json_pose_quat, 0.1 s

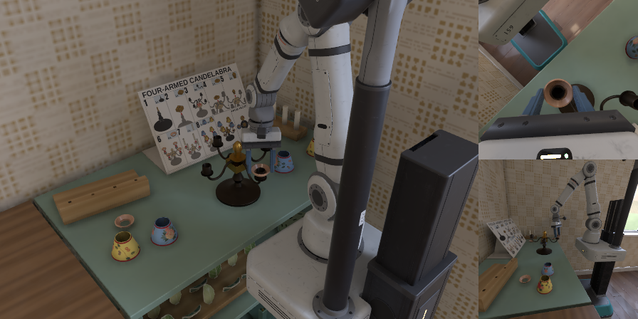R 367 -40 165, -14 11 -98, 59 81 0, 56. Base. Camera -419 694 928, 64 -53 -56, -64 -77 -1
{"arm": {"position": [0.367, -0.040, 0.165], "rotation": [0.083, -0.308, -0.947, -0.029], "gripper": 0.056}, "base": [0.000, 0.000, 0.000]}

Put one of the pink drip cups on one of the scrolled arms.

{"arm": {"position": [0.367, -0.041, 0.160], "gripper": 0.054}}
